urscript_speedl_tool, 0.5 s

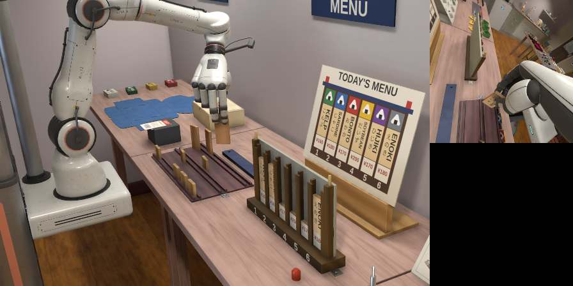R -18 493 1516, -1 100 1, -17 1 -99, 5, tips 22 53 177, 33 80 178, 9 78 178, -14 61 79, -31 60 72. Base. Camera 732, -3 36 93, 100 8 0

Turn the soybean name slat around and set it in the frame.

speedl(in_tool([0.025, 0.109, -0.071, -0.01, 0.00, -0.70]), a=5)
rq_move(255)
set_thumb([0.000, 0.000, 0.000])
set_index([0.000, 0.000, 0.000])
set_middle([0.000, 0.000, 0.000])
set_ring([0.000, 0.000, 0.000])
set_little([0.000, 0.000, 0.000])
set_base([0.000, 0.000, 0.000])
